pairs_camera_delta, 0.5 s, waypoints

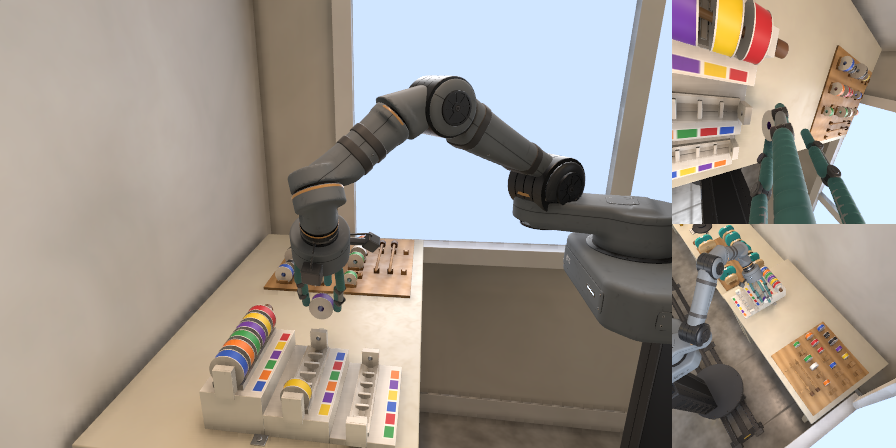R -24 140 910, 1 64 77, -74 -51 44, 56. Base. Camera 556, -3 -95 -32

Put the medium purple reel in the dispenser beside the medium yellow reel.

position x=-27 y=+49 z=-132 rotation rx=+0.0 ry=-0.2 rz=+0.1 grip=-6 | base forward=+0 left=+0 turn_left=+0.0
